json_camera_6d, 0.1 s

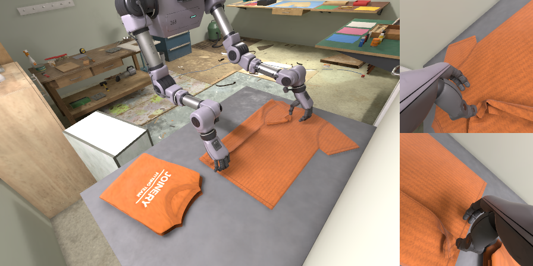R 78 121 866, -7 65 76, 70 57 -43, 45, tips 15 17 124, 23 77 125, 5 77 125, -13 76 121, -34 77 110. L 513 -91 1048, -7 65 76, -70 -57 42, 44, tips 15 -17 125, 23 -76 126, 5 -76 125, -13 -76 122, -34 -77 109. Base. Camera 696, -10 -76 -64
{"right": {"position": [0.078, 0.121, 0.866], "rotation": [0.710, -0.501, 0.494, 0.700, 0.572, -0.426], "gripper": 0.045, "thumb": [0.015, 0.017, 0.124], "index": [0.023, 0.077, 0.125], "middle": [0.005, 0.077, 0.125], "ring": [-0.013, 0.076, 0.121], "little": [-0.034, 0.077, 0.110]}, "left": {"position": [0.513, -0.091, 1.048], "rotation": [-0.708, 0.503, -0.496, -0.703, -0.571, 0.425], "gripper": 0.044, "thumb": [0.015, -0.017, 0.125], "index": [0.023, -0.076, 0.126], "middle": [0.005, -0.076, 0.125], "ring": [-0.013, -0.076, 0.122], "little": [-0.034, -0.077, 0.109]}, "base": [0.000, 0.000, 0.000]}

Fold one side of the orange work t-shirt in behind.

{"right": {"position": [0.086, 0.126, 0.856], "rotation": [0.711, -0.496, 0.498, 0.703, 0.504, -0.502], "gripper": 0.044, "thumb": [0.015, 0.017, 0.124], "index": [0.023, 0.077, 0.125], "middle": [0.005, 0.076, 0.125], "ring": [-0.014, 0.076, 0.121], "little": [-0.035, 0.077, 0.110]}, "left": {"position": [0.521, -0.088, 1.039], "rotation": [-0.708, 0.503, -0.495, -0.706, -0.505, 0.496], "gripper": 0.044, "thumb": [0.015, -0.017, 0.125], "index": [0.023, -0.076, 0.126], "middle": [0.005, -0.076, 0.125], "ring": [-0.013, -0.076, 0.122], "little": [-0.035, -0.077, 0.110]}, "base": [0.000, 0.000, 0.000]}
